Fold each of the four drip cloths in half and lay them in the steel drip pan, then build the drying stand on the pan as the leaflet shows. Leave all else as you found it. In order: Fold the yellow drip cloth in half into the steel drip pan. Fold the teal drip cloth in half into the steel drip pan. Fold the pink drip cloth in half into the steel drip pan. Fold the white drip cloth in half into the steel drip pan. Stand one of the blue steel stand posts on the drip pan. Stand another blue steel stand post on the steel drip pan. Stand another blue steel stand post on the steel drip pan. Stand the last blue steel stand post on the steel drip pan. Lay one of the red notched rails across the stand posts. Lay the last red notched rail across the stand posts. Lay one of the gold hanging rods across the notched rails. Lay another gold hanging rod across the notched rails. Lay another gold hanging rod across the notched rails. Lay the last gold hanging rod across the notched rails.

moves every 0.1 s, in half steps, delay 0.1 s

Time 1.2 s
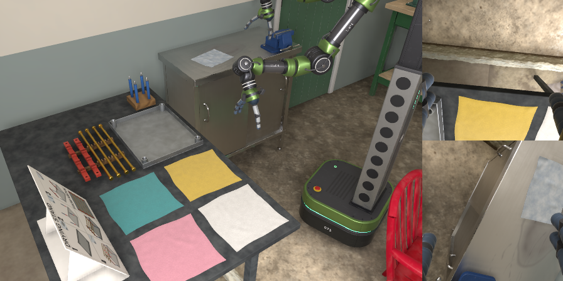C537 R569702773465594506412465531126t500425646i512574647m488574647e657641751 L542733603495600498553501415126t500575645i512426647m488426647e621680633

R504494528517468522500 L496490618497532505500
R510494526518468520500 L503490620497532505500
R519496524520468517500 L508488621499534504500
R525496522521468515500 L514486621499534504500
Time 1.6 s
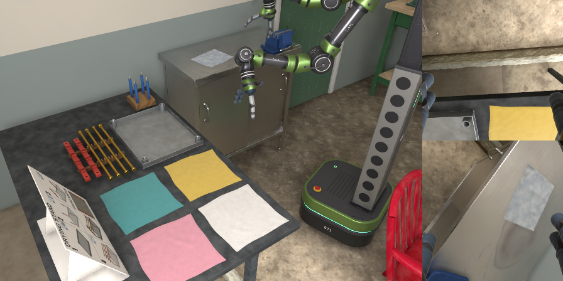C537 R569701778454588507412453511126t500425646i512574647m488574647e663652750 L541732622492600497536501407126t500575645i512426647m488426647e626683641

R533500520520466513500 L518486622499534504500
R538500516522466510500 L525486622500534506500
R548504515521466508500 L530484620500534506500
R556506513523468506500 L536484619500534506500
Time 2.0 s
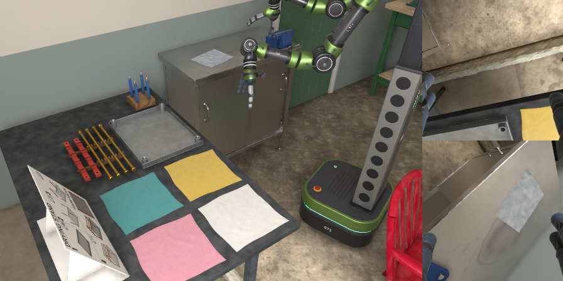C537 R574701781446584507416447488126t500425646i512574647m488574647e671662749 L544730642488599499518501402126t500575645i512426647m488426647e632686647

R564508513521468502500 L541484615499534504500
R570508511523470500500 L545484612499534504500
R576510509522470498500 L550482608501534504500
R579514508522470496500 L555482605502534506500
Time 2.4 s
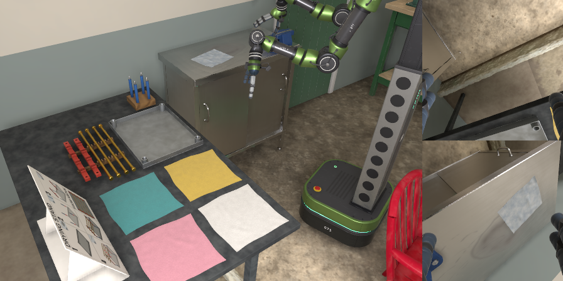C537 R587703783444583508421450465126t500425646i512574647m488574647e681672746 L551727663485599501496500400126t500575645i512426647m488426647e639688651

R585516507521472492500 L560480599502534506500
R590516503520472490500 L563480596502534506500
R596516501519474488500 L566480591502534506500
R598516501519474486500 L567480587501534504500
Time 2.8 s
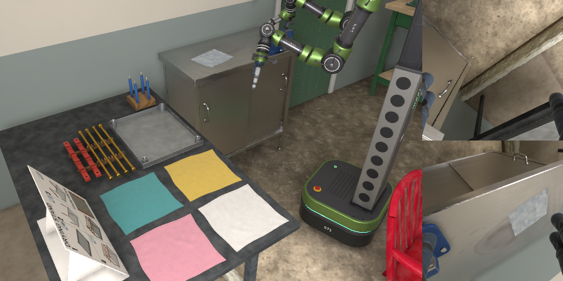C537 R601706784448585509426459447126t500425646i512574647m488574647e692680743 L561724679482598504477500403126t500575645i512426647m488426647e647690652

R602518500518476484500 L569480580501532504500
R602518500518476482500 L569478574501532504500
R603518497518478482500 L572480569502532506500
R605516497515478481500 L573480564502530506500
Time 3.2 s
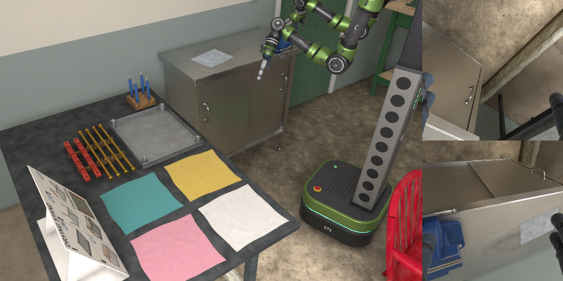C537 R618709784454588511431472434126t500425646i512574647m488574647e705686739 L572721692481598507459499409126t500575645i512426647m488426647e654691652

R607516496515480479500 L571480559501528504500
R607514494512480478500 L569480553501528504500
R602514493512482478500 L568480547503528503500
R600512492512484478500 L566480541503526503500
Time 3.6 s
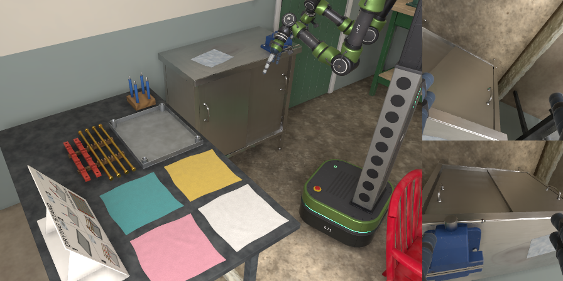C537 R633711784463592512435484425126t500425646i512574647m488574647e717690735 L582718700480597511447498415126t500575645i512426647m488426647e659692650

R598510493510486478500 L564480536503524503500
R596508493510486476500 L561482532501522502500
R590506493508486477500 L558484529501522502500
R585506492507488479500 L553484526501520502500
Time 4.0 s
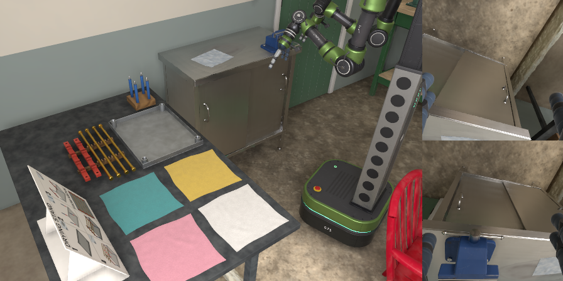C537 R649713783473595515441496420126t500425646i512574647m488574647e727692731 L592715706479597514436498423126t500575645i512426647m488426647e663692647

R565504494506490484500 L543486519502516501500
R541502497
R518500497501498496500
L502498499500502500500
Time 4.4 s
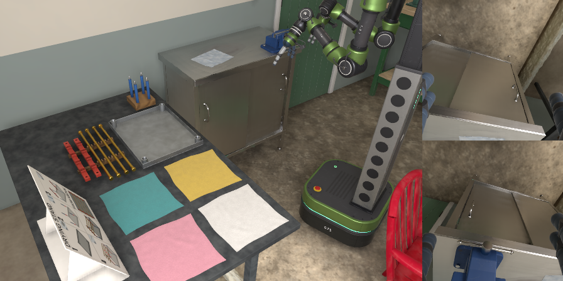C537 R657713782479596516444502417126t500425646i512574647m488574647e733693729 L597713708480597516431498428126t500575645i512426647m488426647e665693646

hold
hold
hold
hold
R503498497 L504498499
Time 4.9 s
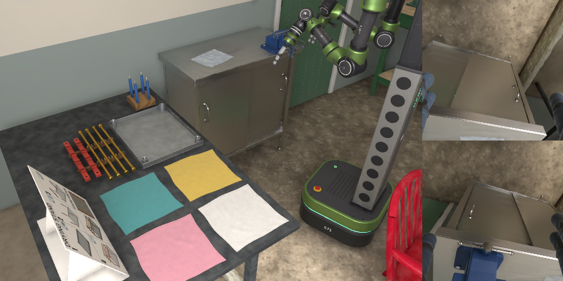C537 R657713782479597516444502417126t500425646i512574647m488574647e733693729 L597713708480597516431497428126t500575645i512426647m488426647e665693646

R503498497 L504498499
L504498499
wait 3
B502500505
B505501512
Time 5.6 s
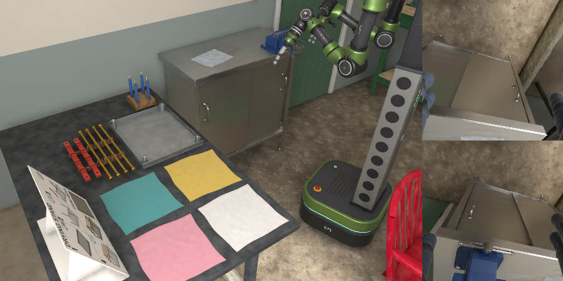C537 R657713782479597516444502417126t500425646i512574647m488574647e733693729 L597713708480597516431497428126t500575645i512426647m488426647e665693645

B509501521
B513501529
B516502537
B519503545
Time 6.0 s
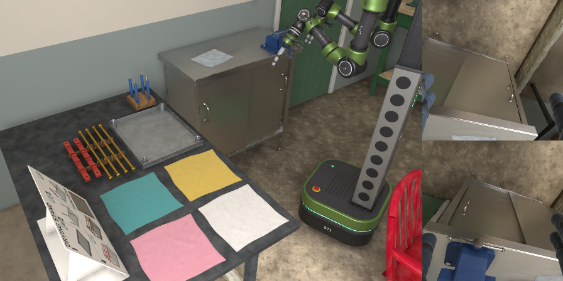C537 R645713779478597514451502413126t500425646i512574647m488574647e724693732 L591713701478597514437497423126t500575645i512426647m488426647e663693644

B522503552
B526503559
B528504565
B530505571
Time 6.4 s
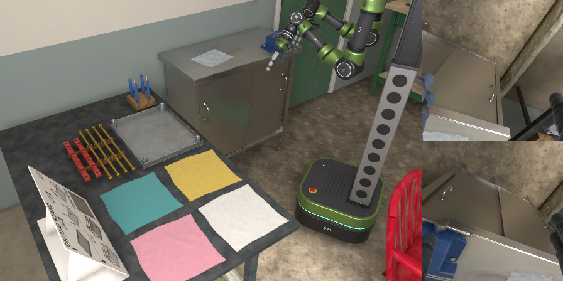C537 R623713773476597511464502407126t500425646i512574647m488574647e705693738 L580713688477597511448497414126t500575645i512426647m488426647e659693640

B532506576
B534506580
B535506583
B536506585
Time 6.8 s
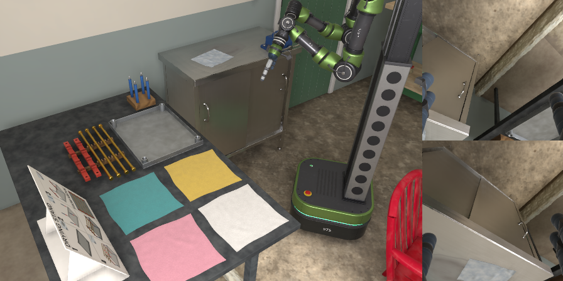C537 R591713756475597506485502401126t500425646i512574647m488574647e678693739 L568713663475597506468497405126t500575645i512426647m488426647e655693634

B537507587
B537507588
B537507588
B537506587
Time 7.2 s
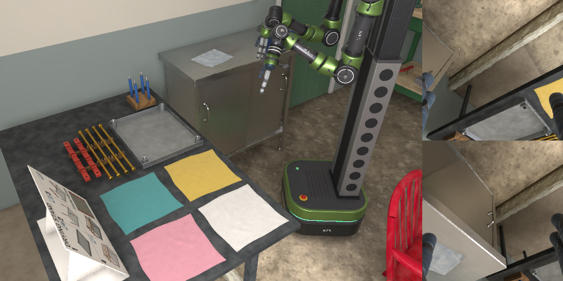C537 R560713728474597499510502400126t500425646i512574647m488574647e649693734 L561713633474597499493497400126t500575645i512426647m488426647e653693627

B536506585
B535506583
B533506579
B532505575
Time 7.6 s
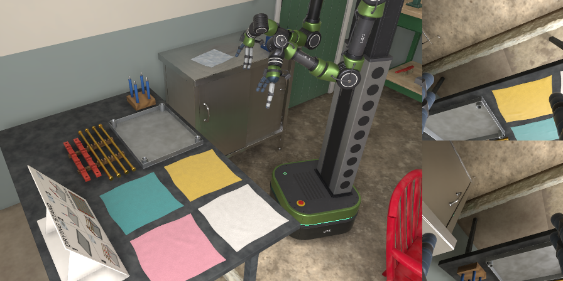C537 R536713691475597492536502407126t500425646i512574647m488574647e623693723 L562713600475597493520497402126t500575645i512426647m488426647e652693619

B530504570
B527504565
B524504558
B522503551
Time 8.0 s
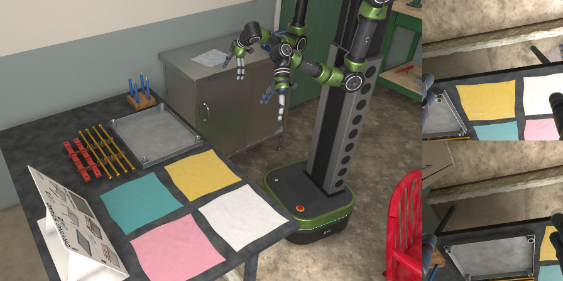C537 R526713665477597488551502414126t500425646i512574647m488574647e605693710 L567713579477597489536498407126t500575645i512426647m488426647e653693613

B519502544
B515502536
B512502528
B509501520
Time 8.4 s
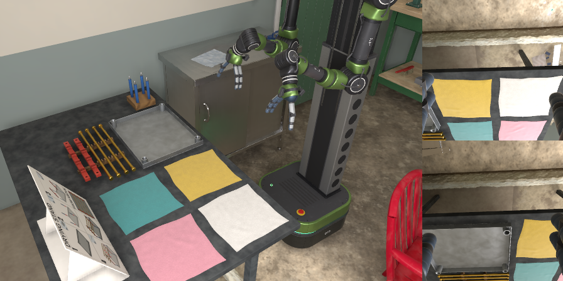C537 R522713646478597486561502421126t500425646i512574647m488574647e596693700 L573713566478597486547498412126t500575645i512426647m488426647e654693610

B505500511
hold
hold
hold
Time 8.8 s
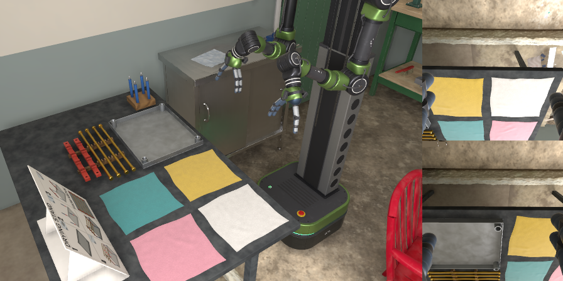C537 R521713642479597485563502423126t500425646i512574647m488574647e594693699 L574713563479597485549498413126t500575645i512426647m488426647e654693609

hold
hold
hold
B504500500
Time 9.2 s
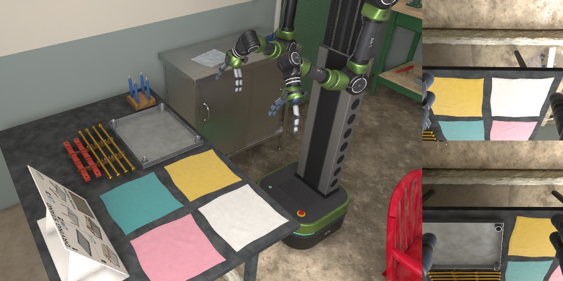C537 R521713642479597485563502423126t500425646i512574647m488574647e594693699 L574713563479597485549497413126t500575645i512426647m488426647e654693609

B512501500
B522502500
B531502501
B540502501
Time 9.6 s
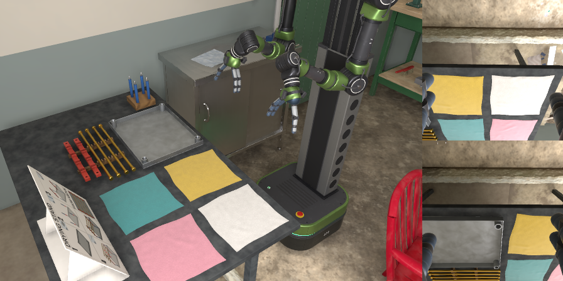C537 R517713639478596485563502423126t500425646i512574647m488574647e588693694 L571713560479596485549497413126t500575645i512426647m488426647e648693604

B547503501
B553504500
B557504501
B560504501
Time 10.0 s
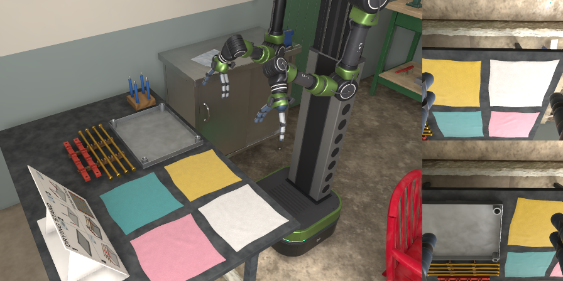C537 R501713625479597485563502423126t500425646i512574647m488574647e571693681 L554713547479597485549497413126t500575645i512426647m488426647e631693591

B561504501
B560504501
B558504501
B555504501
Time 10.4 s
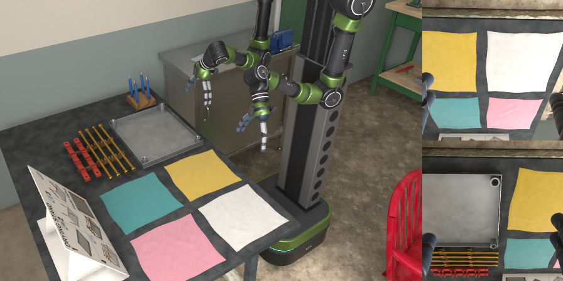C537 R481713609479597485564502423126t500425646i512574647m488574647e552693665 L535713531479597485550497413126t500575645i512426647m488426647e612693576

B550504500
B544503501
B536503501
B527502501
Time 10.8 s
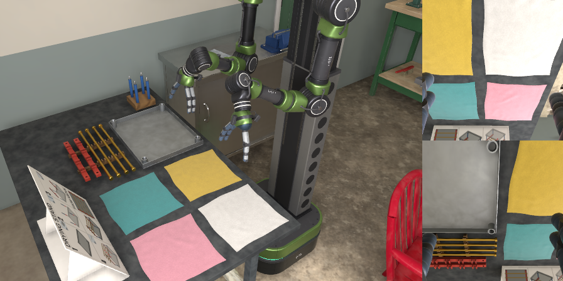C537 R464713595479597485564502423126t500425646i512574647m488574647e537693654 L518713517479597485550498413126t500575645i512426647m488426647e598693564

B517501500
B508500500
hold
hold
